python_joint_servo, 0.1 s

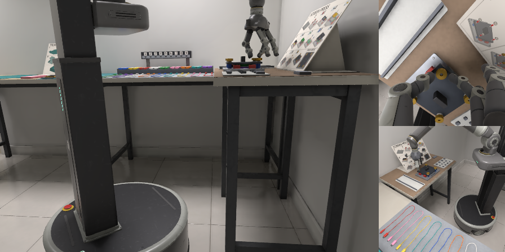R joints -7 52 -24 79 6 62 47, 708 -85 929, 1 0 -100, 8 -100 0, 31, tips 0 -29 176, 30 99 175, 0 26 178, -30 97 176. Torso joints 815. Base. Camera -257 -996 909, 52 82 -26, 84 -54 -2
arm.servo_j([-0.128, 0.909, -0.410, 1.381, 0.111, 1.087, 0.818])
arm.gripper.move(0.031)
arm.move_thumb(0.000, -0.029, 0.176)
arm.move_index(0.030, 0.099, 0.175)
arm.move_middle(0.000, 0.026, 0.178)
arm.move_ring(-0.030, 0.097, 0.176)
torso.move(0.815)
base.move(0.000, 0.000, 0.000)

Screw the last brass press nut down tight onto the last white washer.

arm.servo_j([-0.145, 0.818, -0.418, 1.501, 0.094, 1.053, 0.786])
arm.gripper.move(0.038)
arm.move_thumb(0.000, -0.032, 0.176)
arm.move_index(0.030, 0.117, 0.163)
arm.move_middle(0.000, 0.029, 0.178)
arm.move_ring(-0.030, 0.116, 0.164)
